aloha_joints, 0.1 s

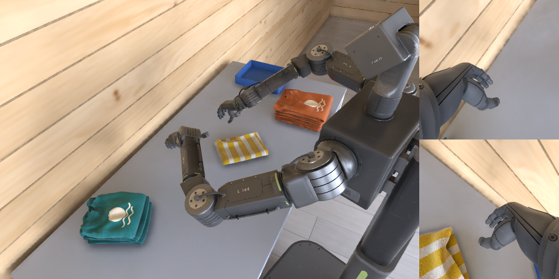R joints 90 22 -116 84 41 -48 86, 637 -60 123, 14 2 -99, 98 11 14, 32, tips 13 17 104, 18 62 105, 3 61 106, -10 62 102, -23 64 91. L joints 53 41 -59 86 39 -53 35, 645 204 123, 14 -2 -99, -98 17 -14, 32, tips 13 -17 104, 18 -62 105, 4 -62 105, -11 -62 102, -23 -64 92. Torso joints 764. Base. Camera -89 699 981, 54 -49 -68, -70 -71 -5
[0.929, 0.715, -1.037, 1.505, 0.674, -0.928, 0.614, 0.40, 0.013, -0.017, 0.104, 0.018, -0.062, 0.105, 0.004, -0.062, 0.105, -0.011, -0.062, 0.102, -0.023, -0.064, 0.092, 1.570, 0.389, -2.024, 1.474, 0.711, -0.835, 1.504, 0.39, 0.013, 0.017, 0.104, 0.018, 0.062, 0.105, 0.003, 0.061, 0.106, -0.010, 0.062, 0.102, -0.023, 0.064, 0.091, 0.764, 0.000, 0.000, 0.000]

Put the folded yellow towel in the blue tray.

[0.929, 0.715, -1.037, 1.504, 0.675, -0.927, 0.613, 0.40, 0.012, -0.017, 0.104, 0.018, -0.062, 0.105, 0.004, -0.061, 0.105, -0.010, -0.061, 0.102, -0.023, -0.063, 0.092, 1.570, 0.388, -2.024, 1.473, 0.711, -0.835, 1.504, 0.39, 0.013, 0.017, 0.104, 0.018, 0.062, 0.105, 0.003, 0.061, 0.106, -0.010, 0.061, 0.103, -0.023, 0.064, 0.091, 0.764, 0.019, -0.037, 0.104]
